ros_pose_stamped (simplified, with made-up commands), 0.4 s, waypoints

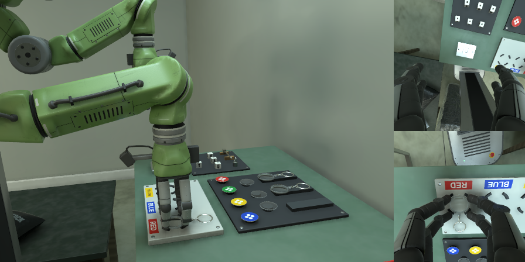R 275 -198 19, 0 0 -100, 17 99 0, 28, tips 19 -22 147, 18 22 147, -18 22 147, -18 -22 147. L 316 154 192, 0 0 -100, 0 -100 0, 126, tips 18 74 147, 18 -74 147, -18 -74 147, -18 74 147. Base. Camera 131 -707 319, 35 90 -25, 93 -37 -3
right_pose: {position: {x: 0.2749, y: -0.1978, z: 0.0191}, orientation: {x: -0.085, y: -0.996, z: 0.000, w: 0.001}}
right_gripper: {position: 0.0281}
right_thumb: {thumb_x: 0.0189, thumb_y: -0.0220, thumb_z: 0.1468}
right_index: {index_x: 0.0184, index_y: 0.0221, index_z: 0.1469}
right_middle: {middle_x: -0.0184, middle_y: 0.0219, middle_z: 0.1467}
right_ring: {ring_x: -0.0184, ring_y: -0.0223, ring_z: 0.1467}
left_pose: {position: {x: 0.3164, y: 0.1543, z: 0.1918}, orientation: {x: -1.000, y: 0.000, z: 0.000, w: 0.000}}
left_gripper: {position: 0.1261}
left_thumb: {thumb_x: 0.0184, thumb_y: 0.0740, thumb_z: 0.1466}
left_index: {index_x: 0.0184, index_y: -0.0741, index_z: 0.1465}
left_middle: {middle_x: -0.0184, middle_y: -0.0741, middle_z: 0.1465}
left_ring: {ring_x: -0.0184, ring_y: 0.0741, ring_z: 0.1465}
base: {forward: 0.0000, left: 0.0000, turn_left: 0.000}

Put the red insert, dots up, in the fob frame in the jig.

right_pose: {position: {x: 0.2794, y: -0.1951, z: 0.0379}, orientation: {x: -0.085, y: -0.996, z: 0.000, w: 0.000}}
right_gripper: {position: 0.0345}
right_thumb: {thumb_x: 0.0189, thumb_y: -0.0252, thumb_z: 0.1468}
right_index: {index_x: 0.0184, index_y: 0.0254, index_z: 0.1469}
right_middle: {middle_x: -0.0184, middle_y: 0.0254, middle_z: 0.1468}
right_ring: {ring_x: -0.0184, ring_y: -0.0256, ring_z: 0.1467}
left_pose: {position: {x: 0.3164, y: 0.1543, z: 0.1918}, orientation: {x: -1.000, y: 0.000, z: 0.001, w: 0.000}}
